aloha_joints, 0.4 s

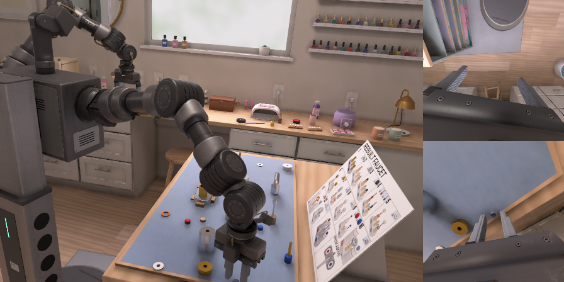R joints 37 117 -144 60 21 50 -85, -150 -841 33, 0 0 -100, -19 -98 0, 30. L joints 147 -10 -132 99 -28 48 -156, 456 -20 219, 0 0 -100, 0 100 0, 110. Torso joints 706. Base. Camera -749 -1034 619, 84 40 -36, 44 -89 6
[2.559, -0.171, -2.312, 1.722, -0.481, 0.837, -2.714, 1.00, 0.646, 2.042, -2.515, 1.046, 0.361, 0.878, -1.485, 0.28, 0.706, 0.000, 0.000, 0.000]

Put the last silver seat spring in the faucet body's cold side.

[2.560, -0.172, -2.312, 1.720, -0.481, 0.839, -2.715, 1.00, 0.673, 2.038, -2.510, 1.045, 0.307, 0.873, -1.521, 0.28, 0.706, 0.000, 0.000, 0.000]
